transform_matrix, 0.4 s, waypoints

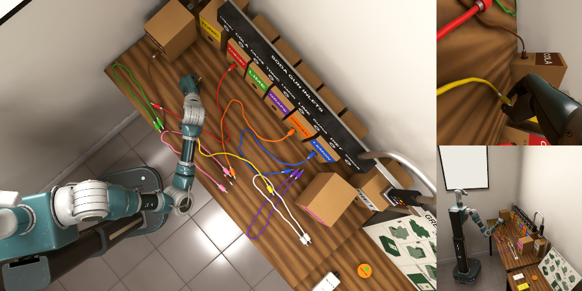R 446 -541 37, 44 -57 -70, 80 60 1, 4, tips 18 33 123, 16 60 124, 7 45 62, -10 43 56, -22 42 51. Base. Camera 64 -538 1338, 8 -3 -100, -21 -98 1
matrix: -0.411 0.800 0.436 0.446 0.566 0.599 -0.566 -0.541 -0.714 0.014 -0.700 0.037; gripper: 0.004; thumb: 0.018 0.033 0.123; index: 0.016 0.060 0.124; middle: 0.007 0.045 0.062; ring: -0.010 0.043 0.056; little: -0.022 0.042 0.051
base: 0.000 0.000 0.000

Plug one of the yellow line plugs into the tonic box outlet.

matrix: -0.414 0.800 0.435 0.456 0.566 0.600 -0.566 -0.536 -0.714 0.012 -0.700 0.009; gripper: 0.000; thumb: 0.020 0.066 0.108; index: 0.022 0.028 0.108; ring: -0.011 0.043 0.055
base: 0.000 0.000 -0.001
